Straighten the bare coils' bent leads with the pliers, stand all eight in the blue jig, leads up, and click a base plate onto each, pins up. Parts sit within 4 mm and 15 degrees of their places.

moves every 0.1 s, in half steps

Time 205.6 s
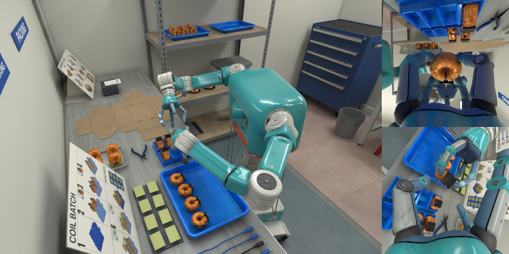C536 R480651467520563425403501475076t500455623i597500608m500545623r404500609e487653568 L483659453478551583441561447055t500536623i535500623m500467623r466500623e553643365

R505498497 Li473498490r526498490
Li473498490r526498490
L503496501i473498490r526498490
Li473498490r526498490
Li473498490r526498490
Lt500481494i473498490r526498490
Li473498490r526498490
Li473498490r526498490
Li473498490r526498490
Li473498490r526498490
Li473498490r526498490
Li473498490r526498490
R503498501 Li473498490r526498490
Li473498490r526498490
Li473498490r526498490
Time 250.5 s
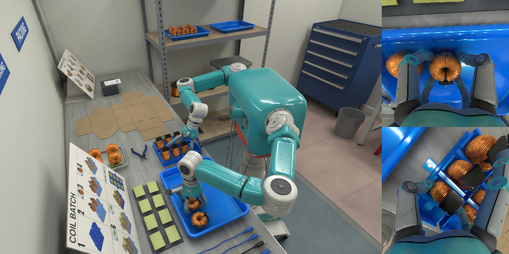C536 R490692471467593485457500590055t500465623i596500609m500533623r406500610e490648549 L498696393500600500407500538060t500537623i537500623m500464623r464500623e564644361

R503504501 Lt500499500i499500500m500501500r501500500
R502504499 Lt500492498i488500497m500510498r511500497
R502498499 Lt500484495i477500493m500520493r521500493
Lt500480494i471500490m500527490r527500490
Li473500490
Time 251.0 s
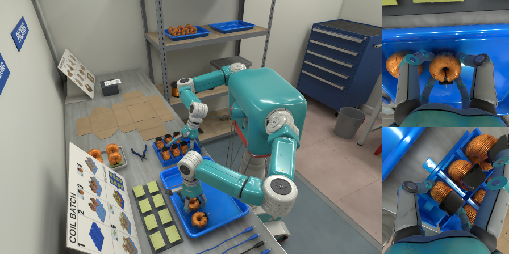C536 R490692471467593485457500590055t500465623i596500609m500534623r406500610e490648549 L498696393500600500407500538056t500536623i535500623m500466622r466500623e564644361

Lt500482494r526500490
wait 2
Rt500516495i502500498m500477492r497500497
Rt500504499i501500500m500494499r499500499
Rt500499500m500501500r501500500
R503498501t500497500i499500501m500502500
Rt500496500m500502500
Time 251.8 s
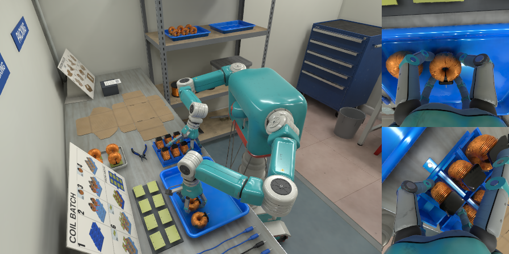C536 R490692471467593485457500590059t500464623i597500608m500537623r408500612e490648549 L498696393500600500407500538055t500535623i535500623m500466622r466500623e563644361

Rt500495500m500505500r497500498
Rt500493500m500509500
Rm500510500
Rm500506500r497500497
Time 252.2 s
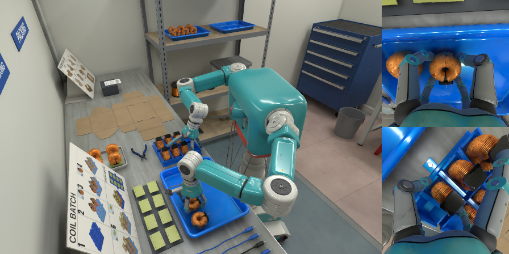C536 R490692471467593485457499590071t500458623i596500609m500542623r406500611e490648549 L498696393500600500407500538055t500535623i535500623m500466622r466500623e563644361

Rm500501500
L503490501
L503468501
R501490502 L499440503502498499500
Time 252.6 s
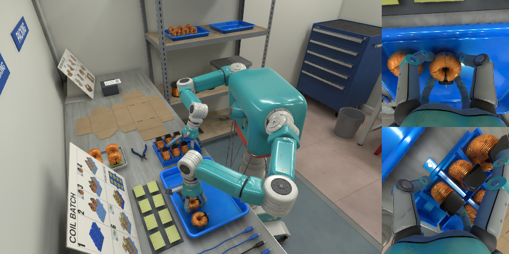C536 R490692471468593485457500590076t500456623i596500609m500545623r404500609e490648549 L498694393500600500407500538055t500535623i535500623m500466622r466500623e564644361

R503468501 L496416514507490496500
R500444500498498501500 L493412529513482495500
R496424500494486501500 L488434548522470490500
R493420504489474504500 L485460561531462485500
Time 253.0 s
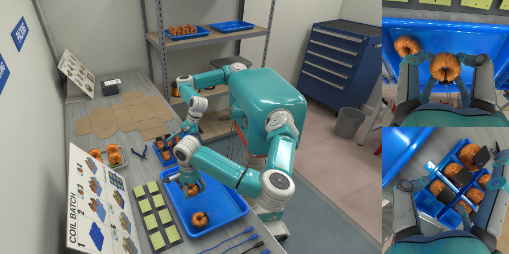C536 R489682471468593482453501588076t500456623i596500609m500545623r404500609e489643550 L497678399504599510403501525055t500535623i535500623m500466622r466500623e559640362

R487432505483462507500 L482470567534458483500
R484448504482454510500 L484472566532456484500
R482456505481450511500 L484474566532456484500
R482456505480450509500 L484474566533458486500
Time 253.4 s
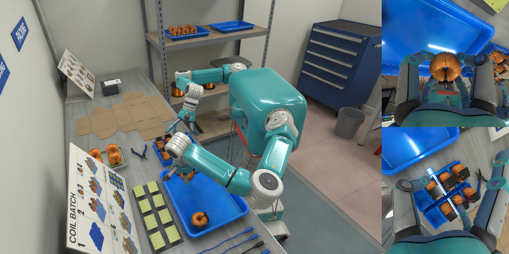C536 R486670471471587460428507569076t500456623i596500609m500545623r404500609e486640561 L493673414509593536401511495055t500535623i535500623m500466622r466500623e552643365

R482456505482450508500i501500500 L484472566533458486500
R482456505480450509500 L485474568534458483500
R481458503480450509500 L486474565534458483500
R481458503480450509500 L486474565532456484500i473499490m499525490r526499490
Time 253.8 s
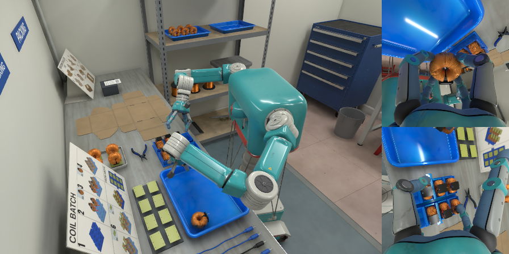C536 R482661472485579440407510536076t500456623i596500609m500545623r404500609e485642572 L489668429504580560409527470055t500535623i535500623m500466622r466500623e550646366

R481456503481450511500i501500499e502522524 L486474565532456484500i473499490m499525490r526499490
R483458502481450511500 L487474567533458486500i473499490m499525490r526499490
R488464495480450509500 L487474564533458486500i473499490m499525491r526499490
R496472489482454508500 L488476561531460485500i473499490m499525491r526499490
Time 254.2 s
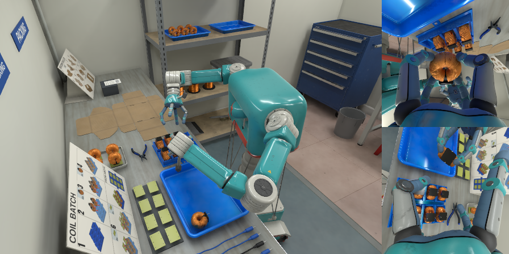C536 R479653471505568427400507499076t500456623i595500610m500545623r404500609e486646575 L485663443490563577426546452055t500535623i535500623m500466622r466500623e551650366

R505486481486462508500 L491478553527468487500i473499490m499525491r526499490
R511494478488470507500 L494482542522474490500i473499490m498525490r526499490
R510498481491478505500 L497488527515482494500i473499490m498525490r526499490
R507498487496486505500 L500490516508488498500t500482495i473499490m498525491r526499490
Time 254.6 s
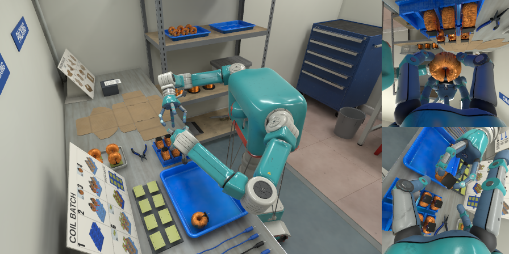C536 R480651467520562424403501475076t500456623i595500610m500545623r404500609e486649570 L483659452478551583440560447055t500535623i535500623m500466622r466500623e551652367

L499492507i473499490m498525491r526499490
L501494502i473499490m498525490r526499490
L503496501500500500500i473499490m498525490r526499490
Li473499490m498525490r526499490
Li473499490m498525491r526499490
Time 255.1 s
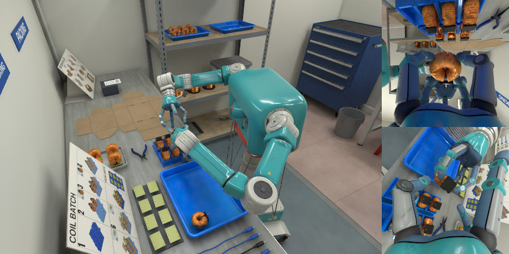C536 R480651466521562424404500473076t500456623i595500610m500545623r404500609e486649569 L483659453476550583442561447056t500536623i535500623m500467622r466500623e551652367

Li473498490m498525491r526499490
Li473498490m498525491r526498490
Li473498490m498525490r526498490
Li473498490m498525490r526498490
Li473498490m498525491r526498490
Li473498490m498525491r526498490
Li473498490m498525491r526498490
R504498500 Li473498490m498525491r526498490
Li473498490m498525491r526498490
Li473498490m498525491r526498490
Li473498490m498525491r526498490
Li473498490m498525491r526498490
Li473498490m498525491r526498490
R505508488 Li473498490m498525491r526498490
R507522471 Li473498490m498525491r526498490
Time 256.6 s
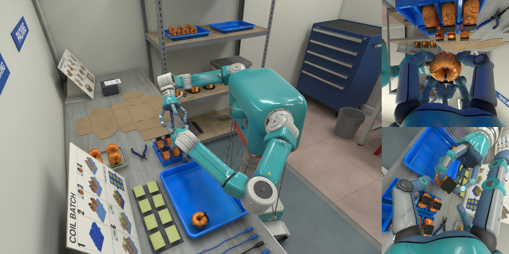C536 R481652465521562424404500473076t500456623i595500610m500545623r404500609e486650569 L483659454476550583442561447056t500536623i535500623m500467622r466500623e551652367

R510532460498498501500 Li473498490m498525491r526498490
R513534457 Li473498490m498525491r526498490
R510528465 Li473498490m498525491r526498490
R510518476 Li473498490m498525491r526498490
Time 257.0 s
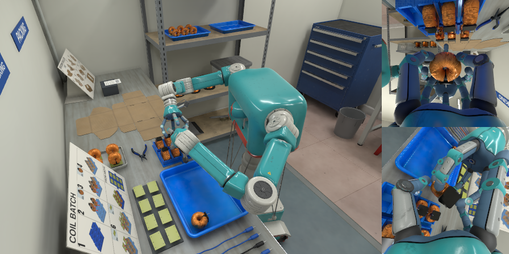C536 R483659457522561424404500472076t500456623i595500610m500545623r404500609e487653562 L483659453476550583442561447056t500536623i535500623m500467622r466500623e551652367

R507508487 Li473498490m498525491r526498490
Li473498490m498525491r526498490
Li473498490m497525491r526498490
Li473498490m497525491r526498490
Rt500502501m500498500 Lt500482494i473498490m497525491r526498490
Rt500505501m500495500 Li473498490m497525491r526498490
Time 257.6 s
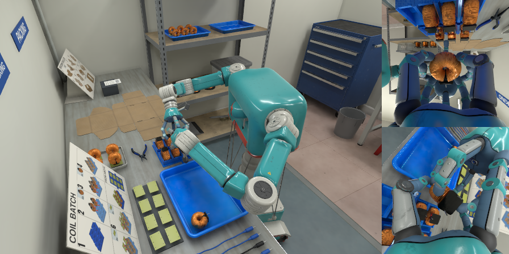C536 R483660455522561424404500472075t500456623i595500610m500545623r404500609e488653561 L483659453476550583442561447056t500536623i535500623m500467622r466500623e551652367

Rm500495500 Li473498490m497525491r526498490
Rt500505500m500495500 Li473498490m497525491r526498490
Rt500505500m500495500 Li473498490m497525490r526498490
Rt500505500m500495500 Li473498490m497525490r526498490
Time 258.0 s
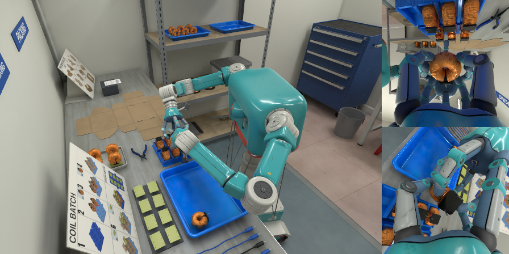C536 R483660455522561424404500472064t500462623i595500610m500539623r404500609e488653561 L483659453476550583442561447055t500536623i535500623m500467622r466500623e551652367

Rt500501500m500495500 Li473498490m497525491r526498490
Rm500495500 Li473498490m497525491r526498490
Rt500499499m500495500 Li473498490m497525491r526498490
Rm500495500 Li473498490m497525491r526498490
Rt500509498i501500499m500491498r501500501 Li473498490m497525491r526498490
Rt500519495i498500501m500480493r504500503 Li473498490m497525490r526498490
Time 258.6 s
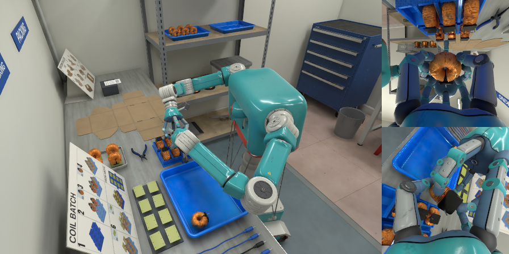C536 R483660455522561424404500472058t500462623i595500610m500533623r404500609e488653561 L483659453476550583442561447055t500536623i535500623m500467622r466500623e551652367

Rt500526491i496500504m500469486r505500504 Li473498490m497525490r526498490
Rt500525491i494500505m500468485r505500504 Li473498490m497525490r526498490
Rt500525491i494500504m500467485r505500504 Li473498490m497525490r526498490
Ri494500504r505500504 Li473498490m497525490r526498490
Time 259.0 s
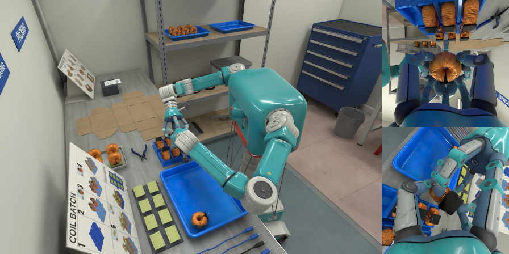C536 R483660455522561424404500472055t500464623i591500613m500533623r409500612e488653561 L483659453476550583442561447055t500536623i535500623m500467622r466500623e551652367

Rr506500504 Li473498490m497525490r526498490
Ri499500500r499500499 Li473498490m497525490r526498490
Ri507500494r491500493 Li473498490m497525490r526498490
Ri508500493r490500492 Li473498490m497525490r526498490
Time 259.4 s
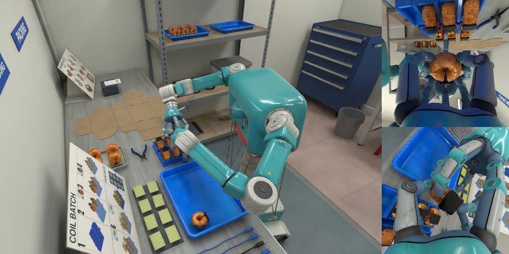C536 R483660455522561424404500472055t500464623i590500613m500533623r411500614e488654561 L483659453476550583442561447055t500536623i535500623m500467622r466500623e551652367

Ri509500493r491500492 Li473498490m497525490r526498490
Li473498490m497525490r526498490
Li473498490m497525490r526498490
Li473498490m497525490r526498490
Ri500500499r499500499 Li473498490m497525490r526498490
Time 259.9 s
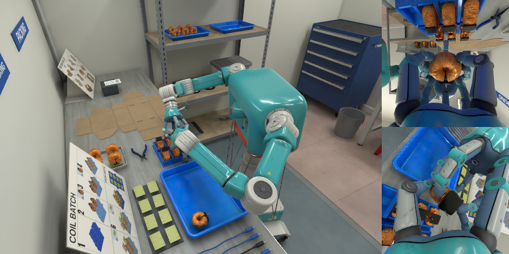C536 R483660455522561424404500472055t500464623i599500606m500533623r403500607e488653561 L483659453476550583442561447055t500536623i535500623m500467622r466500623e551652367

Li473498490m497525490r526498490
Li473498490m497525490r526498490
Li473498490m497525490r526498490
Li473498490m497525490r526498490
Li473498490m497525490r526498490
Lt500484496i476498492m498523492r524498492
Lt500493498i489499497m499511497r511499497
Lt500501500i501500500m500499500r499500500
Lt500502500i502500500m500498500r498500500
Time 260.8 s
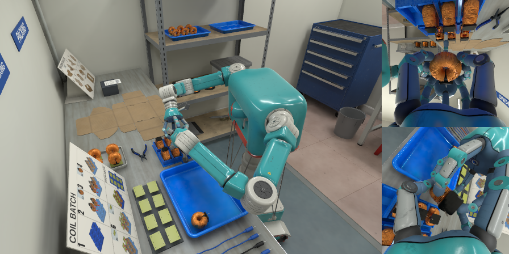C536 R483661455522561424404500472055t500464623i595500608m500533623r403500607e488653561 L483659453476550583442561447059t500537623i537500623m500465622r465500623e551652367

Lt500502500i503500500m500497500r497500500
Lt500503500i503500500m500496500r497500500
Li503500500r497500500
Lt500502500
Lm500497500r497500500
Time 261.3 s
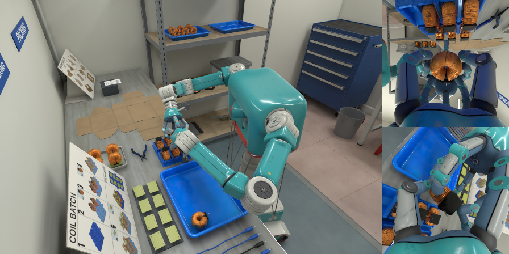C536 R483661455522561424404500472055t500464623i595500608m500533623r403500607e488653561 L483659453476550583442561447065t500540623i540500623m500462622r462500623e551652367

hold
hold
L505488484
L513476461
R501502513502506499500 L520478437491512505500
